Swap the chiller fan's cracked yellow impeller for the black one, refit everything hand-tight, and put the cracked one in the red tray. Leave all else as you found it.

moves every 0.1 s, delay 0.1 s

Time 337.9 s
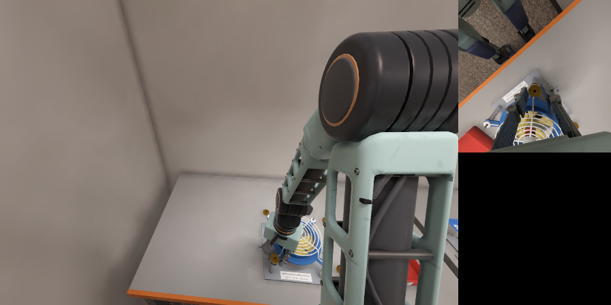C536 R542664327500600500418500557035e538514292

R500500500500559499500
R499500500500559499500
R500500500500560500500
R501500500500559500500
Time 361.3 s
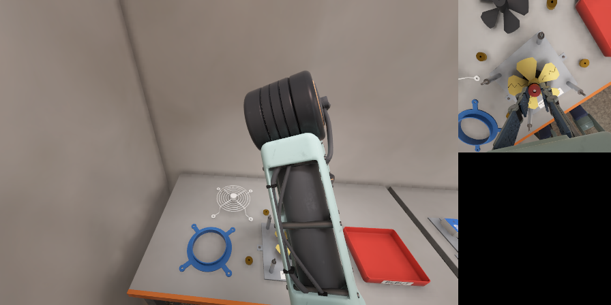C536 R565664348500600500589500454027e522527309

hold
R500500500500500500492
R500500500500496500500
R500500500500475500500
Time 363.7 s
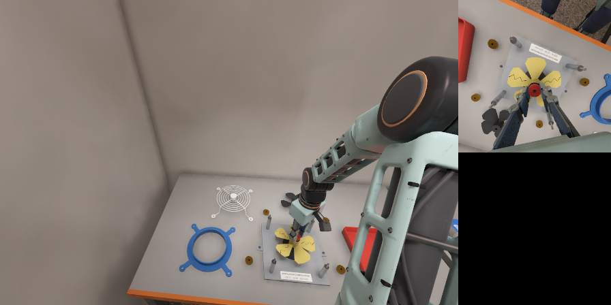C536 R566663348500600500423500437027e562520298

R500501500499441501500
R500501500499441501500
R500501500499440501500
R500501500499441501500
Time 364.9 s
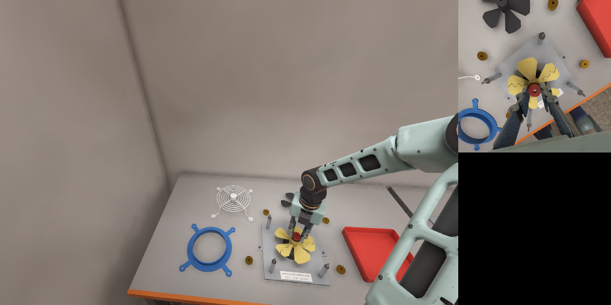C536 R566663348500600500589500455027e583526293

hold
hold
R500500500500500500500
R500500500500504500500
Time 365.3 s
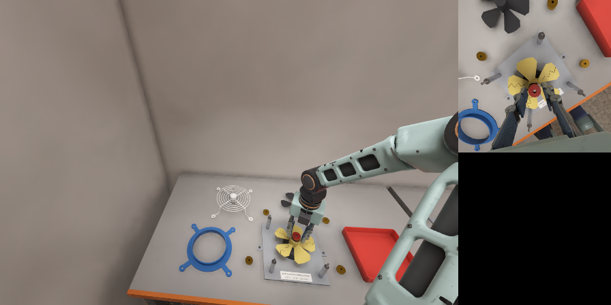C536 R566663347500600500589500455037e583526293

R500500500500525500500
R500500500500547500500
R499500500500558500500
R500500500500560499500
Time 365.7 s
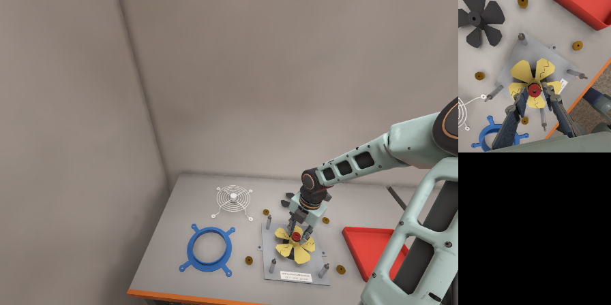C536 R566663347500600500558500419037e579525294

R500499500500559499500
R500499500500559500500
R500500500500559500500
R500500500500559499500
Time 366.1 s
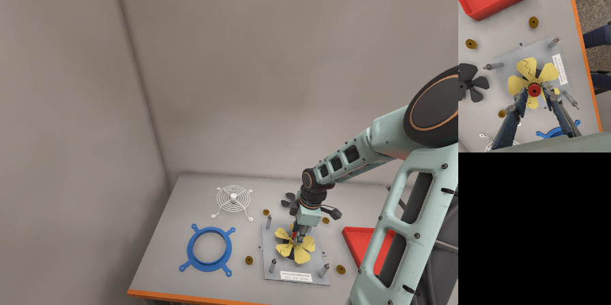C536 R566663348500600500473500404037e570522296

R500500500500559499500
R500500500500560500500
R500500500500560500500
R500500500500559500500
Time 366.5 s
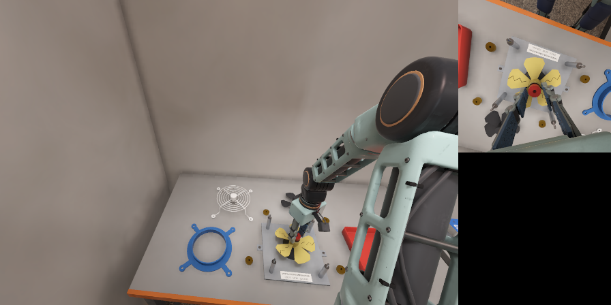C536 R566663348500600500408500461037e562520299

R500500500500559499500
R500500500500559499500
R500500501500560500500
R500500500500560500500
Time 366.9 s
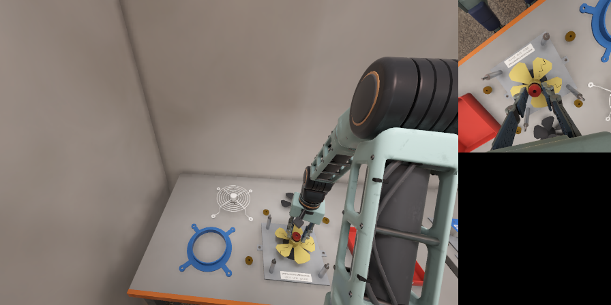C536 R565663348500600500412500548037e553520301

R500500500500560499500
R499500500500559499500
R500500499500559500500
R500500499500559500500
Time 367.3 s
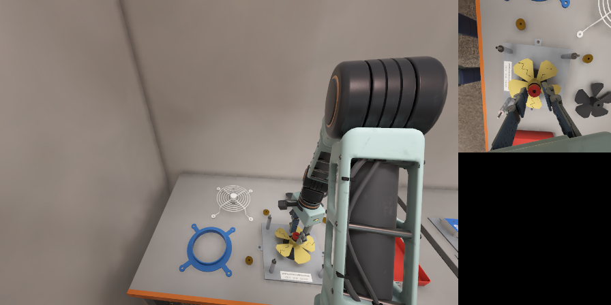C536 R565663348500600500483500599037e545520303

R500500500500559499500
R500500501500560499500
R500500500500559500500
R500500499500559500500e484505504
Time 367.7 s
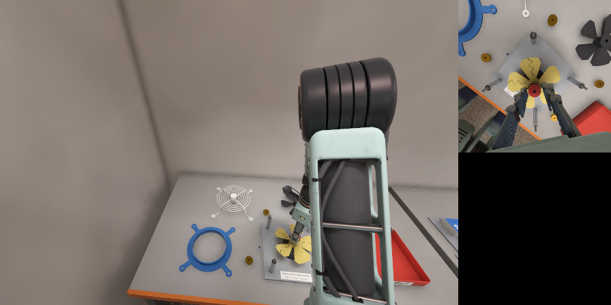C536 R565663348500600500566500575037e537522305

R500500500500559499500
R500500500500559499500
R500500500500559499500
R500500500500556499483
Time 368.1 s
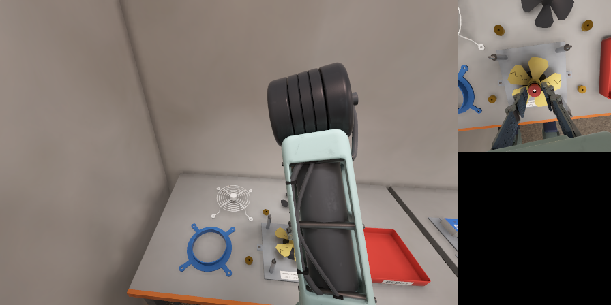C536 R565663348500600500600500495037e529524307

R500500500500534500500
R500500500500512500500
hold
hold
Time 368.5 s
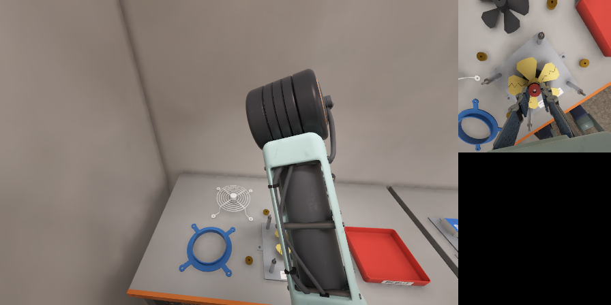C536 R565663348500600500589500454027e523527308

R500500500500500500492
R500500500500496500500
R500500500500475500500
R500501500500452500500
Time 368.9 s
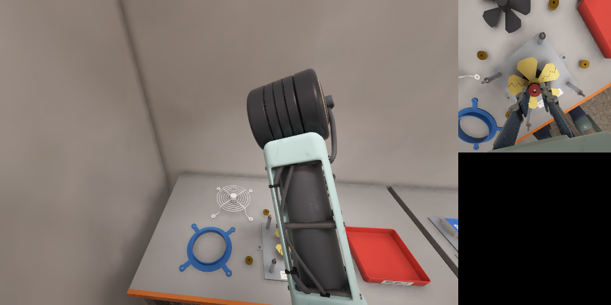C536 R565663348500600500592500461027e523527308

R500501500500443500500
R500501500500441500500
R500501500500441501500
R500501500500440501500
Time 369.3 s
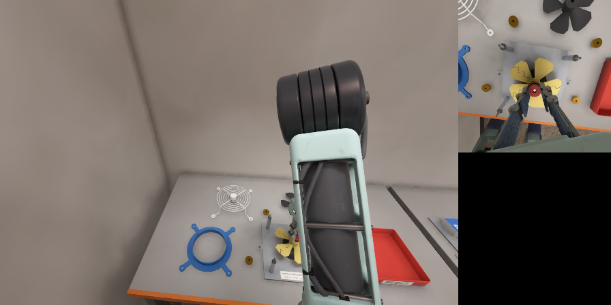C536 R565663348500600500590500544027e531523306

R500501500499440501500
R500501500499440501500
R500501500499441501500
R500501500499441501500
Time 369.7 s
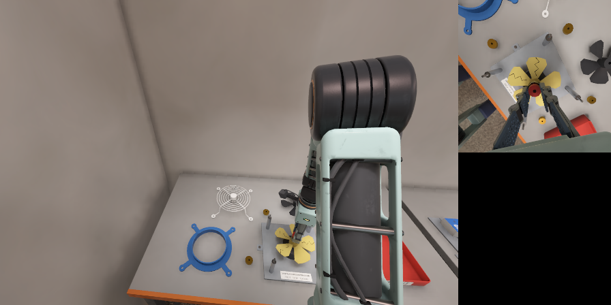C536 R565663348501600501521499598027e540521304

R500501500499441501500
R500501500499440501500
R500501500499440500500
R500501500499440500500
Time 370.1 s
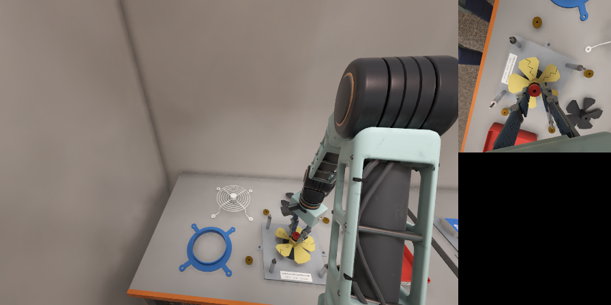C536 R565663348500600501437500578027e548520302

R500501500499441500500
R500501500499441500500
R500501500499440500500
R500501500499440500500
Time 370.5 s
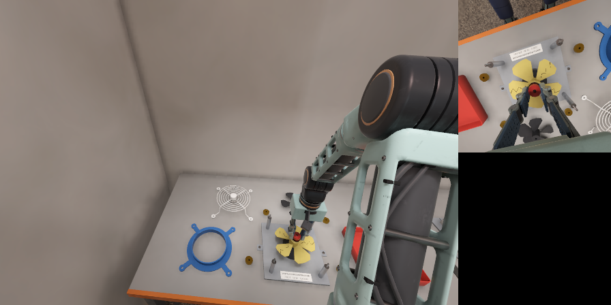C536 R565663348500600501400500500027e556519300

R500501500499440500500
R500501500499440500500
R500501500499440500500
R500501500499441500500
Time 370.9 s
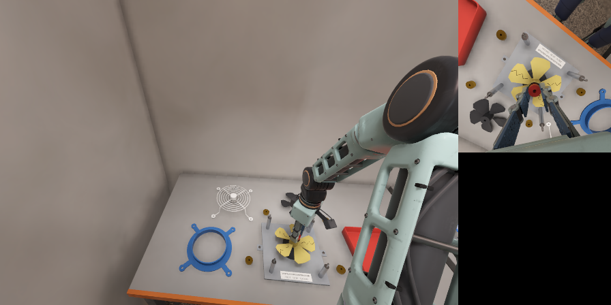C536 R566663348500600500438500422027e563520298

R500501500499440500500
R500501500499440501500e525507495
R500501500499441501500
R500501500499440501500
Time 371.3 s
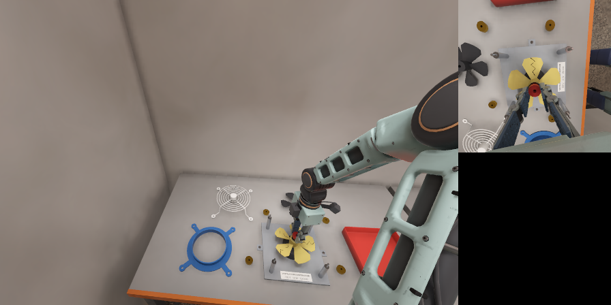C536 R566663348500600500522500403027e572522295

R500501500499440500500
R500501500499445500500
R500501500499465500500
R500501500500488500500
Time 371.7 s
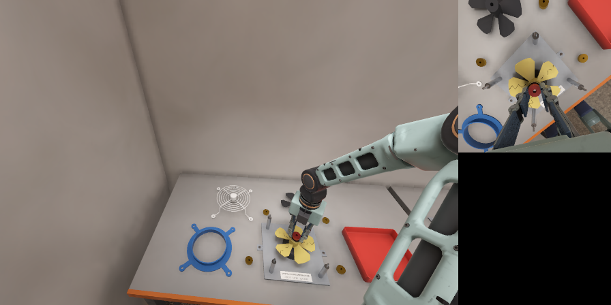C536 R566663348500600500587500451027e581525293

hold
R500501500499500500500
hold
hold
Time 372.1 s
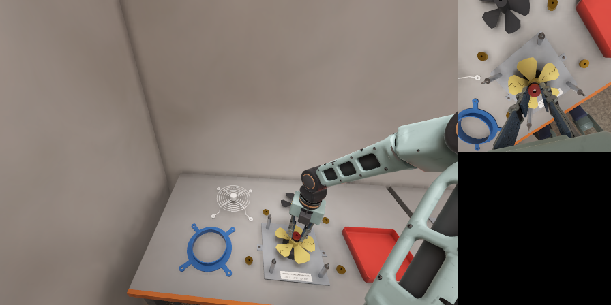C536 R566663348500600500589500455027e582526293

R500501500500500500510
hold
hold
hold
R500500500500505500500
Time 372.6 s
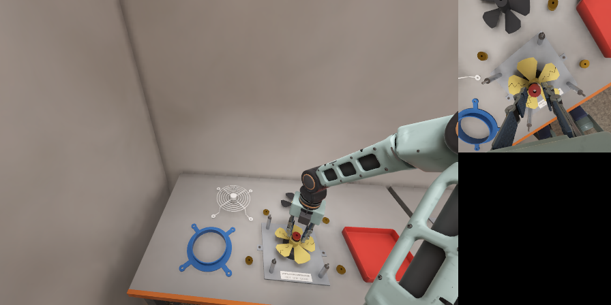C536 R566663347500600500589500455037e583526293

R500500500500525500500
R500500500500547500500
R500500500500558500500
R500500500500559500500
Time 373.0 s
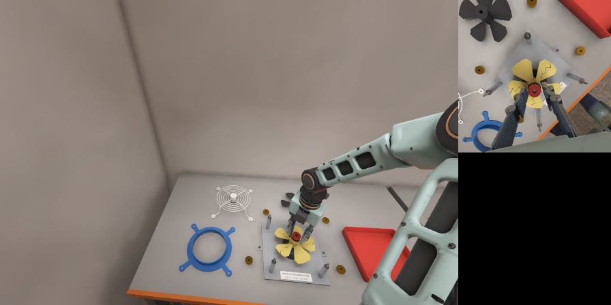C536 R566663347500600500567500426037e579524294

R500499500500559499500
R500500500500560499500
R500500500500560500500
R500500500500559500500
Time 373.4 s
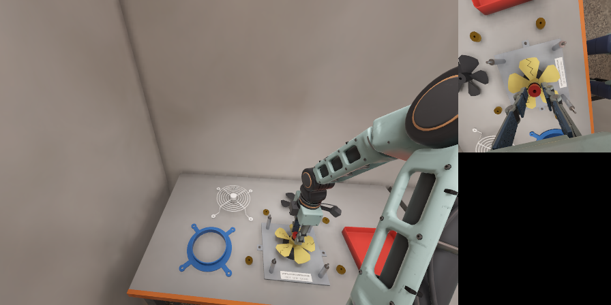C536 R566663348500600500484500401037e569521296

R500499500500559500500
R500500500500560500500
R500500500500559500500
R500500500500559499500
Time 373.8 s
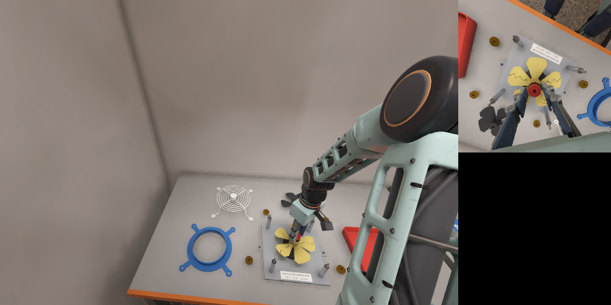C536 R566663347500600500413500451037e562520298

R500500500500559499500
R500500500500559500500
R500500500500559500500
R500500500500559500500
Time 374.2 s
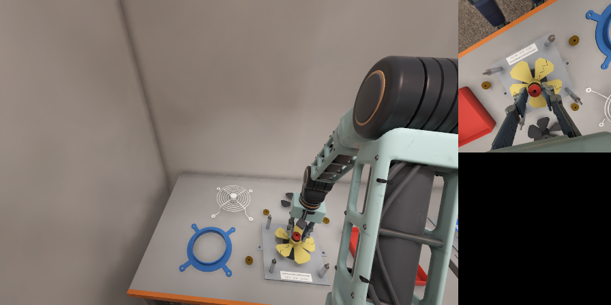C536 R566663348500600500408500538037e553520300

R499500500500559500500
R500500500500559499500
R500500500500559499500
R500500500500560500500
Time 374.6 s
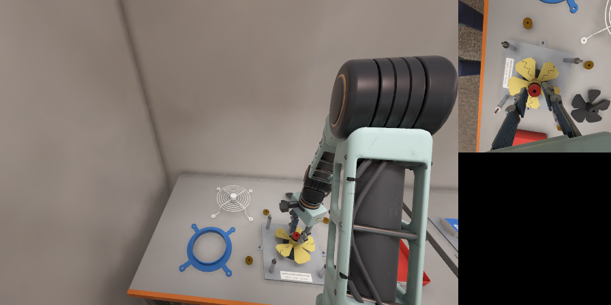C536 R565663348500600500471500596037e545520302

R500500500500559500500
R500500500500559499500e484503505
R499500500500559499500
R500501500500559500500
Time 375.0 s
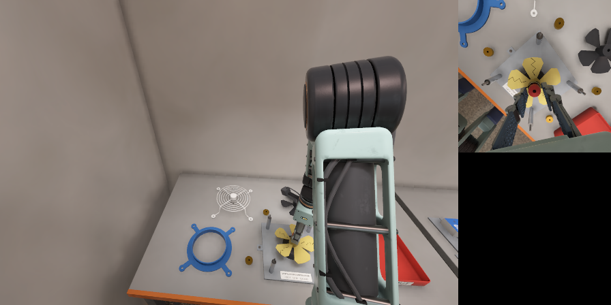C536 R565663348500600500557500582037e538521304

R500501500500559500500
R500500500500560499500
R500500499500560499500
R500500500500554500483
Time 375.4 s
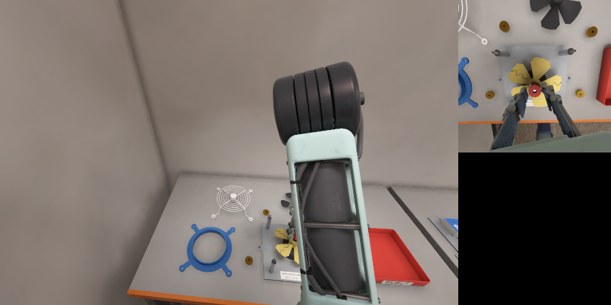C536 R565663348500600500600500505037e529524307

R500500500500534500500
R500500500500512499500
hold
R500500500500500500500
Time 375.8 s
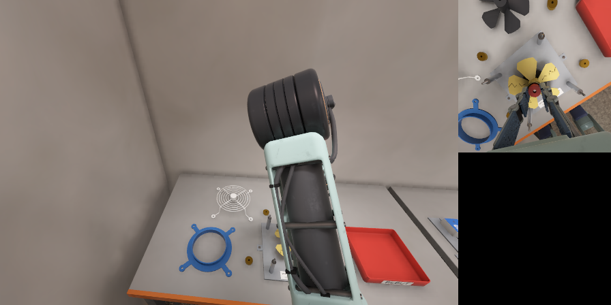C536 R565663348500600500589500455027e523527308

R500500500500500500492
R500500500500496500500
R500500500500475500500
R500500500500452500500
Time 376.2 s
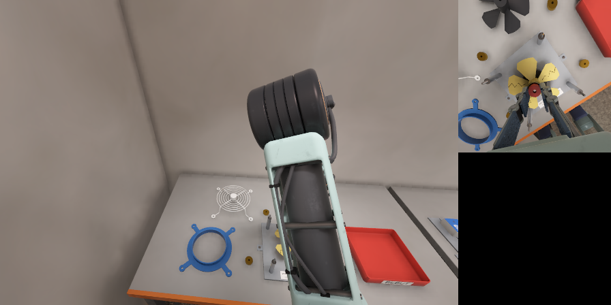C536 R565663348500600500590500456027e524527308

R500500500500442501500
R500500500500440501500
R500500500499440500500
R500500500499441501500
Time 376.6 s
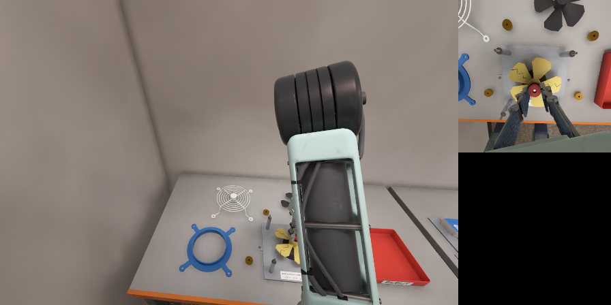C536 R565663348500600500594500534027e532523306

R500500500499440501500
R500500500499440501500
R500500500499440501500
R500500500499441501500
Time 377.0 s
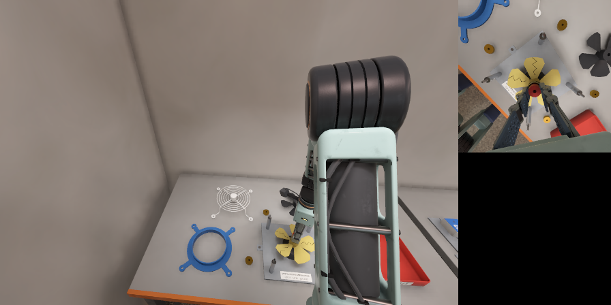C536 R565663348501600501532499595027e540521304

R500500500499440501500
R500500500499440501500
R500500500499440500500
R500500500499441500500
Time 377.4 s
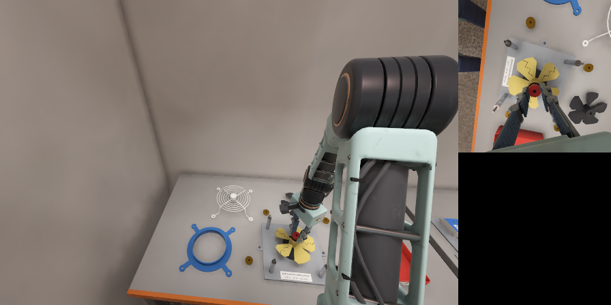C536 R565663348500600501446499584027e548520301

R500500500499441500500
R500500500499441500500
R500500500499440500500
R500500500499441500500
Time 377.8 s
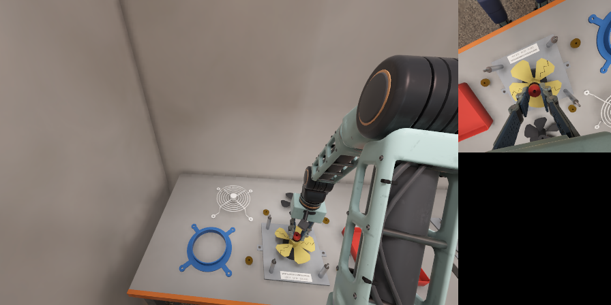C536 R565663347500600501401500511027e556520299

R500500500499440500500
R500500500500440500500
R500500500500440500500
R500500500499440500500
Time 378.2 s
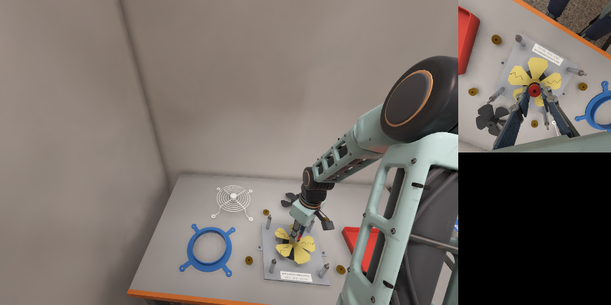C536 R566663347500600500429500429027e564520298

R500500500500440500500
R500500500500440500500
R500500500499440500500
R500500500499441500500
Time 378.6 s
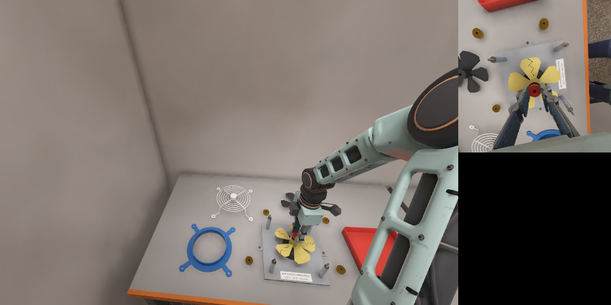C536 R566663347500600500512500401027e572522295

R500500500499441500500
R500501500499444500500e524511494
R500500500499465500500
hold
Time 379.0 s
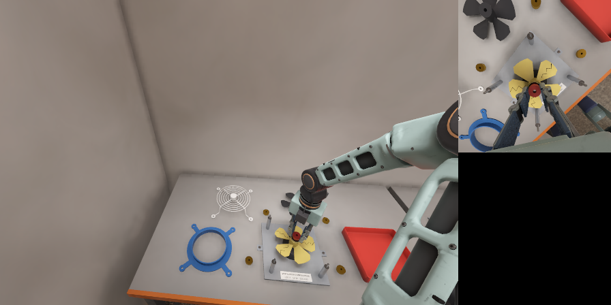C536 R566662348500600500584500445027e581525293

hold
R500501500500500500500
hold
hold
R500501500499500500510
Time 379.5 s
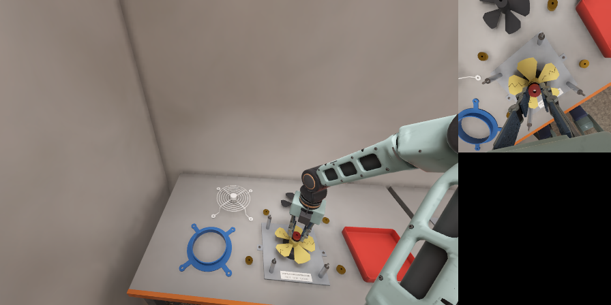C536 R566662348500600500589500455027e583526292

hold
hold
hold
R500499500500504500500
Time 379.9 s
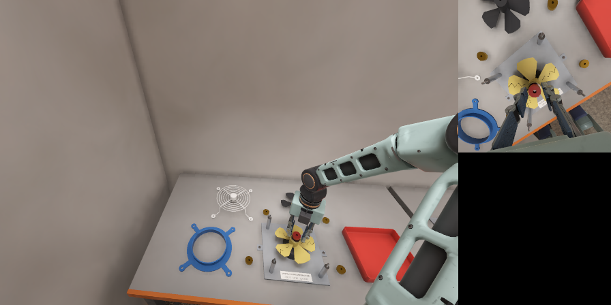C536 R566662348500600500589500455037e583526293

R500500500500525500500
R500500500500547500500
R500500500501558499500
R500500500500560499500
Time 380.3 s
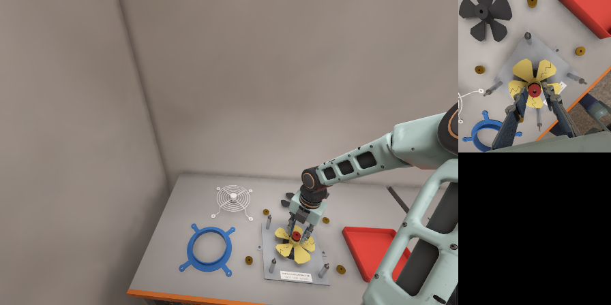C536 R566663348500600499568500426037e579525294

R500499500500560500500
R500499500500560500500
R500500499500560499500
R499500500500560499500
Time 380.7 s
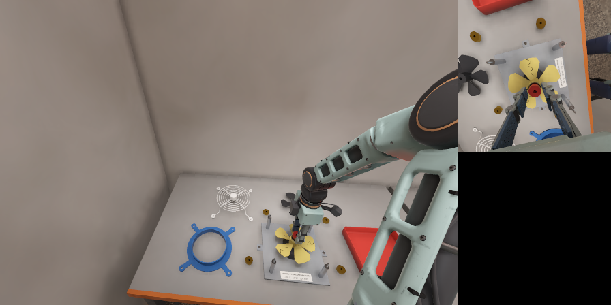C536 R566662347500600500484500401037e570521296

R500500501500559500500
R500500500500559500500
R500500500500559500500
R500500500500560499500
